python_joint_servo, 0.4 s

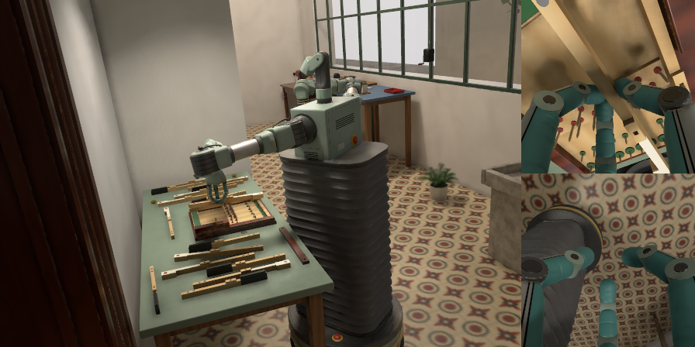R joints 111 69 -98 126 -116 116 -40, 370 -330 221, 0 0 -100, -53 -85 0, 32, tips 0 -24 147, 20 12 147, -21 12 146. L joints 79 71 -88 125 -131 99 -12, 387 344 83, 6 -1 -100, 81 -58 6, 7, tips 0 15 146, 6 -8 143, -5 -8 143. Torso joints 350. Base. Camera -959 1521 771, 64 -70 -31, -76 -64 -12
right.servo_j([1.943, 1.200, -1.716, 2.197, -2.027, 2.031, -0.699])
right.gripper.move(0.032)
right.move_thumb(0.000, -0.024, 0.147)
right.move_index(0.020, 0.012, 0.147)
right.move_middle(-0.021, 0.012, 0.146)
left.servo_j([1.382, 1.245, -1.540, 2.186, -2.284, 1.729, -0.202])
left.gripper.move(0.007)
left.move_thumb(0.000, 0.015, 0.146)
left.move_index(0.006, -0.008, 0.143)
left.move_middle(-0.005, -0.008, 0.143)
torso.move(0.350)
base.move(0.000, 0.000, 0.000)

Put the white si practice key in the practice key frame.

right.move_thumb(0.000, -0.024, 0.146)
right.move_index(0.021, 0.012, 0.147)
right.move_middle(-0.021, 0.012, 0.147)
left.servo_j([1.355, 1.256, -1.538, 2.184, -2.283, 1.686, -0.194])
left.gripper.move(0.000)
left.move_thumb(0.000, -0.003, 0.136)
left.move_index(-0.007, 0.004, 0.133)
left.move_middle(0.009, 0.004, 0.132)
